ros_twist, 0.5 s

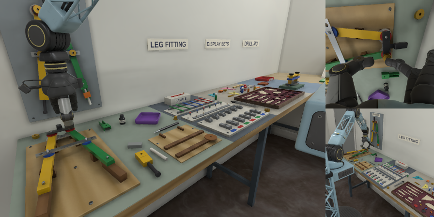R 760 419 71, 4 0 -100, 98 -19 4, 27, tips 0 -26 157, 30 124 157, 0 24 160, -30 123 159. Camera 140 532 297, 71 -63 -33, -67 -74 -4

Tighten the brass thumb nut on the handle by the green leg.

twist: {linear: {x: 0.002, y: 0.001, z: -0.002}, angular: {x: -0.02, y: 0.01, z: 1.75}}
gripper: {position: 0.027}
thumb: {thumb_x: 0.000, thumb_y: 0.000, thumb_z: 0.000}
index: {index_x: 0.000, index_y: 0.000, index_z: 0.000}
middle: {middle_x: 0.000, middle_y: 0.000, middle_z: 0.000}
ring: {ring_x: 0.000, ring_y: 0.000, ring_z: 0.000}
